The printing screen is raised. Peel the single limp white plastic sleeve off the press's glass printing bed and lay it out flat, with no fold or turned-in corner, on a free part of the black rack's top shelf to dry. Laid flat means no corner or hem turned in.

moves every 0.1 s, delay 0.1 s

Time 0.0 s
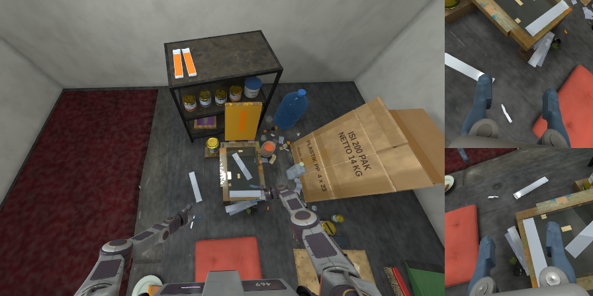C566 R541729282424564504501495600072e570641244 L462741260554575538558500418072e417643223 E498566

hold
R501497502500501499500 L501497499499498500500
R503490500499505498500 L504492498499495501500
R506483498498509497500e556468511 L507488497498492501500
R510475494497513496500e560460511 L512483495497489502500
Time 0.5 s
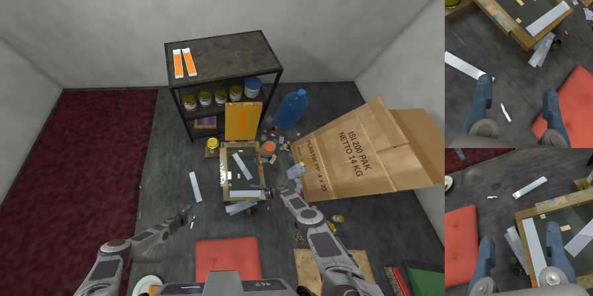C566 R541728283424565506503495600072e574639245 L463740260552576539560500420072e416643222 E498566

R513469491496516496500 L514479493496486502500
R513465490496519496500 L514475492496484503500
R513462490496520495500 L514472491496482503500
R513460491496521495500 L516471491496481503500
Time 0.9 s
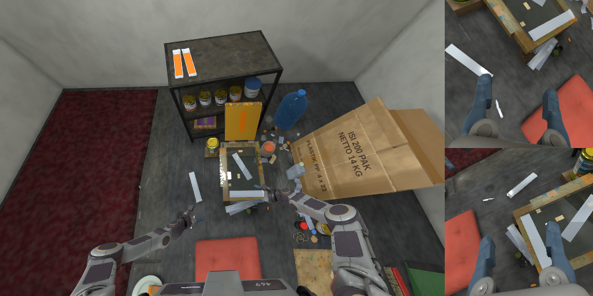C566 R545719281430570516520498598072e592626248 L467734258544579543571498430072e411641220 E498566

R514458491495521494500 L517470491495481503500
R515458492495521494500 L517469491495480503500
R514458492495521494500 L517469490495480503500
R514459492495521494500 L517469490495480503500
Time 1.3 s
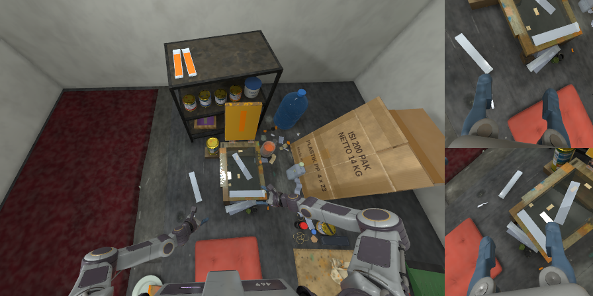C566 R549706278440575527542500591072e605613245 L472724255532583546584498446072e408640218 E498566

R514460491496521494500 L517470490495480503500
R514462492496520494500 L517472491496481503500e513511492
R514464492496519495500 L516473491496482503500e517512493
R513466493496518495500 L515475491496483503500
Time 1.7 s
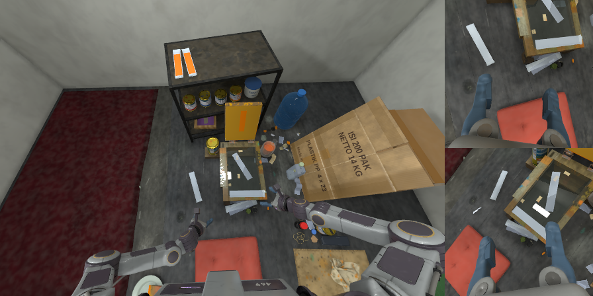C566 R554694275452580536561501579072e614604237 L477715252520586548594498465072e410641215 E498566

R511469494496516495500 L513477492496485503500
R508478496498512496500 L510484494497489502500
R504487499499507498500
hold
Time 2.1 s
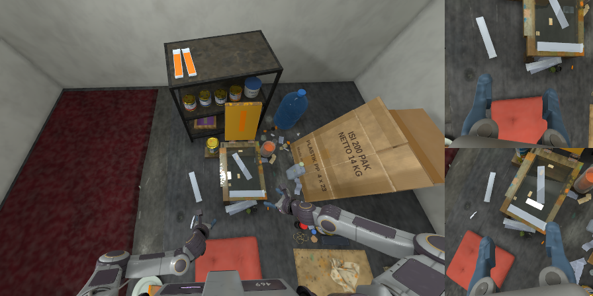C566 R557685273463584540573500568072e618598230 L481708249510588546598499479072e415644215 E498566

L500499500500499501500
R500500500
hold
hold
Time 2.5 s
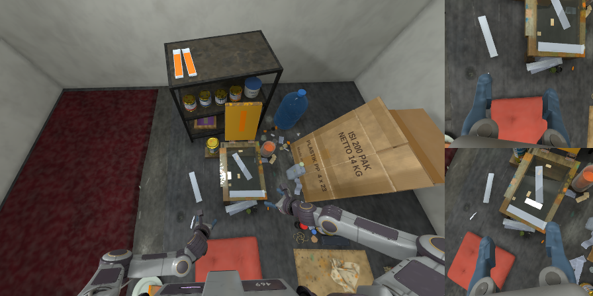C566 R557684273463584541574500567072e618597230 L481707249509588546598500481072e417645215 E498566

hold
B503502495
B510505486
B519509475
B528513464
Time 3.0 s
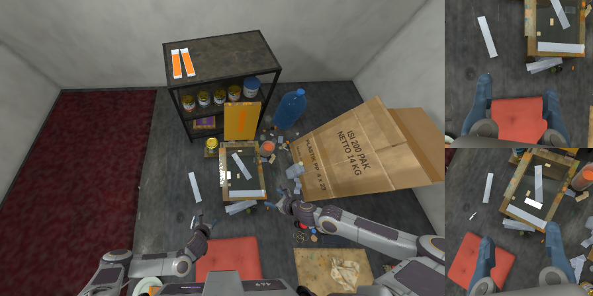C566 R558684273463584541574500567072e618597230 L481708249509588546598500481072e417645216 E498566

L499500504 B536516454
B543519445
B549521436
B555523429
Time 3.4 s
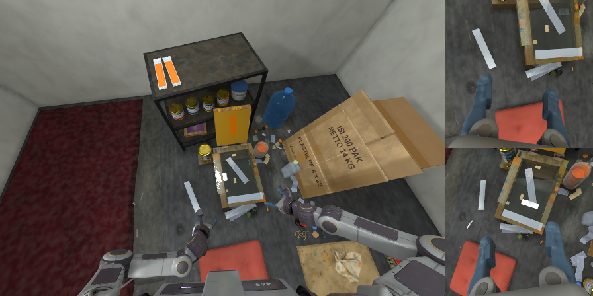C566 R557684273463584541574500567072e618597230 L481708249509588546598500481072e417645216 E498566

B559524424
B562526420
B564526417
B566527415
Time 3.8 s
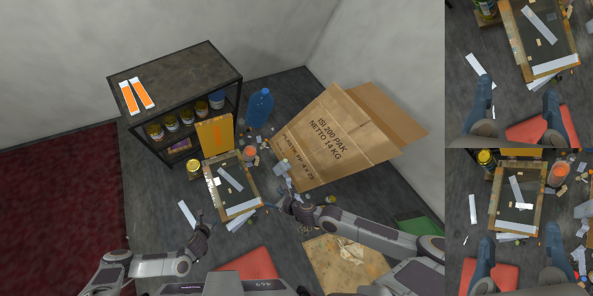C566 R557684273463584541574500567072e618597230 L481708249509588546598500481072e417645215 E498566

B565526415
B564526417
B561525421
B557524427
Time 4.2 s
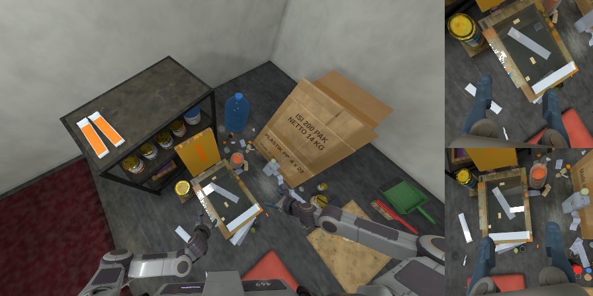C566 R557684273463584541574500567072e618597229 L481708249509588546598500481072e417645215 E498566

B552522433
B546519440
B539517448
B531514458
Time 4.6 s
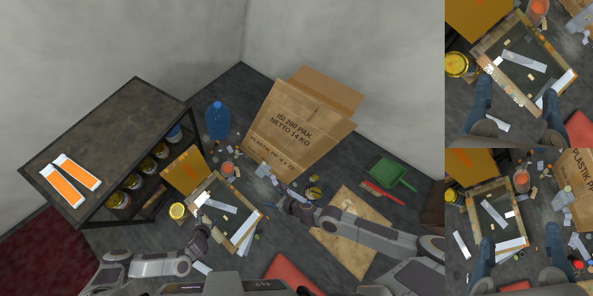C566 R557684273463584541574500567072e618597229 L481708249509588546598500481072e417645215 E498566

B523511469
B515507480
B507504491
hold
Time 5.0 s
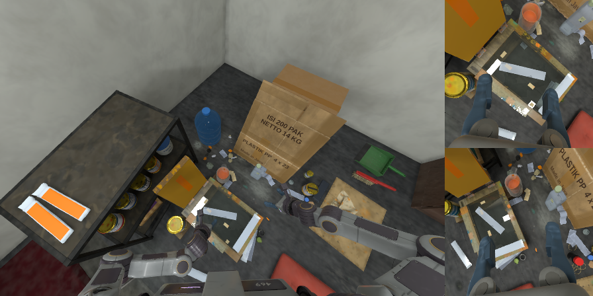C566 R557684274463584541574500567072e618597229 L481708249509588546598500481072e417645215 E498566

hold
hold
hold
hold
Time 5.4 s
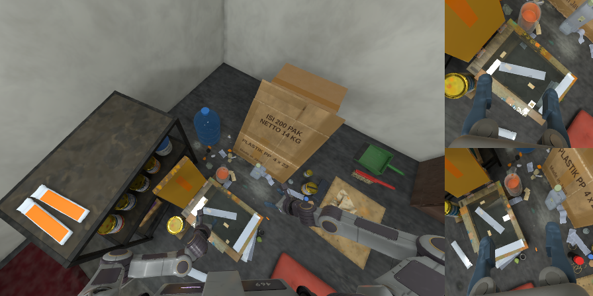C566 R557684273463584541574500567072e618597230 L481708249509588546598500481072e417645215 E498566

E507499
E529495
E561489
E590483
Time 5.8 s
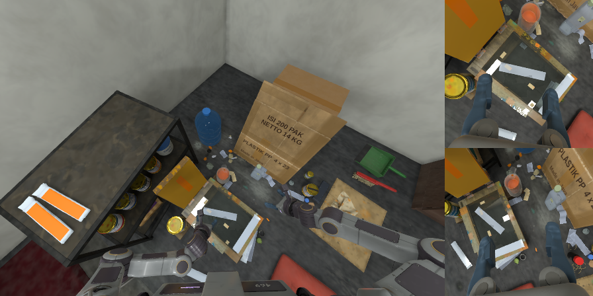C566 R558684272464584542576500565072e618597226 L481708250510588546598500478072e417645218 E500565

E603481
E593483
E564488
hold
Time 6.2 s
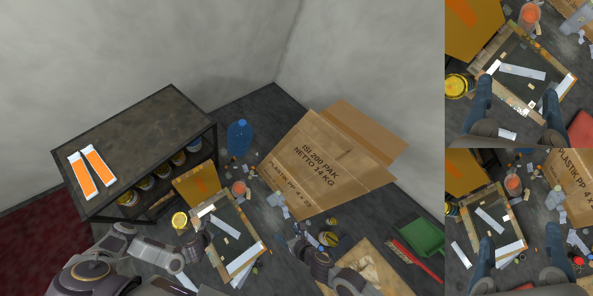C562 R567685247482584552595500533072e606598182 L487709255526588539583500444072e415646248 E521561

hold
hold
hold
hold
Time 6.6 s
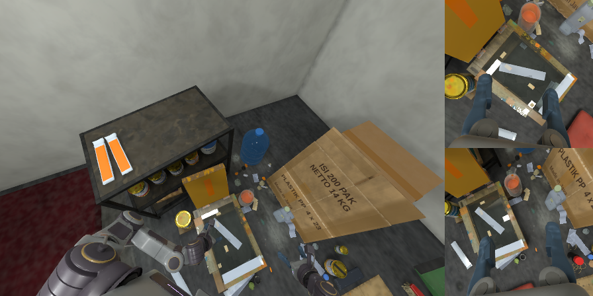C560 R568686238489584554598500521072e599599170 L490709255531588536575500434072e417647258 E528560

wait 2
R500503500 L500502500
R500507500e500507500 L500507500e500507500
R500514500e500514500 L500514500e500514500
R500521500e500522499 L500522500e500522500
R500528500e500527501 L500528500e500526499
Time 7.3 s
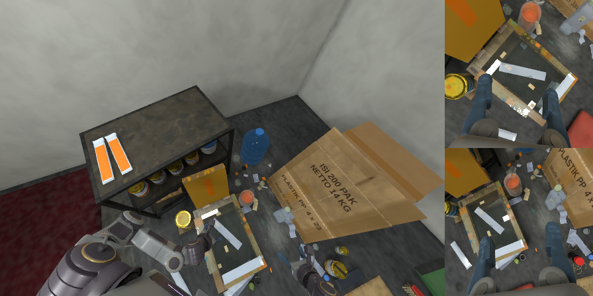C560 R568686238489584554598500521072e599599170 L490709255531588536575500434072e417647258 E528560

R500533500e500530503 L500533500e500528498
R500532500e500530503 L500532500e500528499
R500530499e500529501 L500530500e500528499
R500528500e500528500 L500528500e500528500
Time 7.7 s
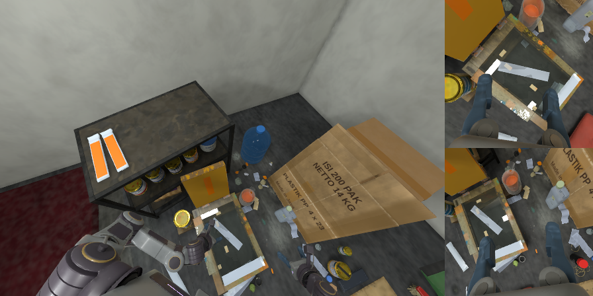C560 R568687238489584554598500521072e599599171 L490711256531588536575500434072e417647257 E528560

R500529500e500528500 L500529500e499528500
R500528500e500528500 L500528500e500528500
R499528500e500528501 L500528500e500528500
R500527500e500528500 L500527500e500528500
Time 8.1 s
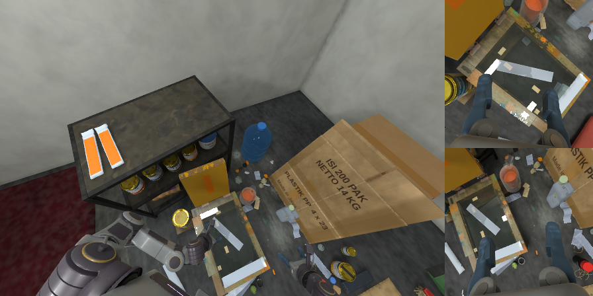C560 R568687238489584554598500521072e599600171 L490711255531588536575500434072e417647257 E528560

R500528500e500528500 L500528500e500528500
R500527500e500528500 L500527500e500528500
R500528500e500528500 L500528500e500528500
R500528500e500528500 L500528500e500528500
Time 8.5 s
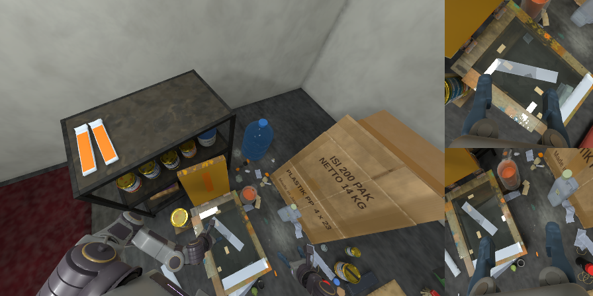C560 R568687238489584554598500521072e599600171 L490711256531588536575500434072e417647257 E528560

R500528500e500528500 L500528500e500528500
R500528500e500528500 L500528500e500528500
R500528500e500528500 L500528500e500528500
R500528500e500528500 L500528500e500528500
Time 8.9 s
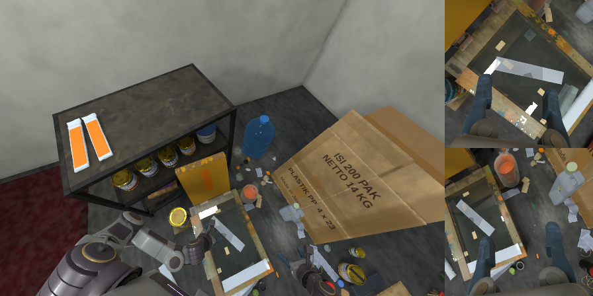C560 R568687238489584554598500521072e599600171 L490711256531588536575500434072e417647257 E528560

R500527500e500528499 L500527500e500528500
R500525500e500527498 L500525500e500528501
R500521500e500525496 L500521500e500528503
R500515500e500519496 L500515500e500521502
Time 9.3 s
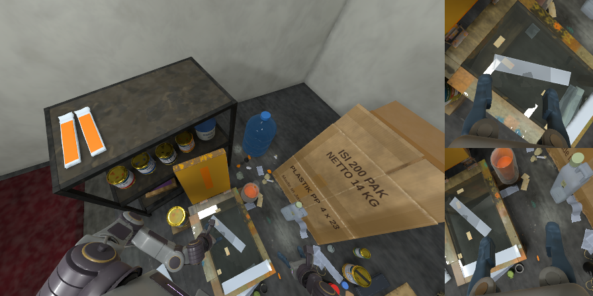C560 R568687238489584554598500521072e599599171 L490711255531588536575500434072e417647257 E528560

L500509500e500512502
hold
R500502500 L500502500
hold
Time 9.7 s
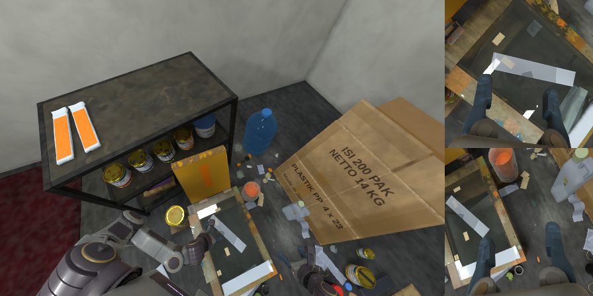C560 R568685238489584554598500521072e599599170 L490709255531588535575500434072e417646258 E528560

hold
hold
Le502499505
Le509494520
L501500500e516488535
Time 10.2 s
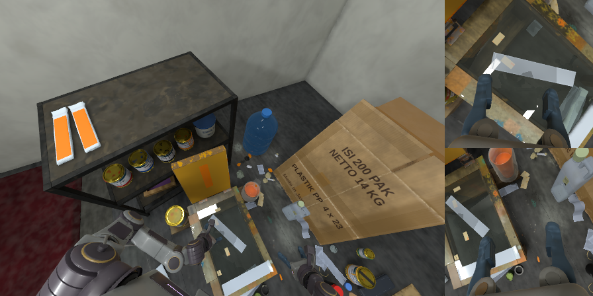C560 R568686238489584554598500521072e599599170 L490709255531588536575500434072e418646258 E528560

Le523482544
Le526479545
L499500501e527477542
Le527477536
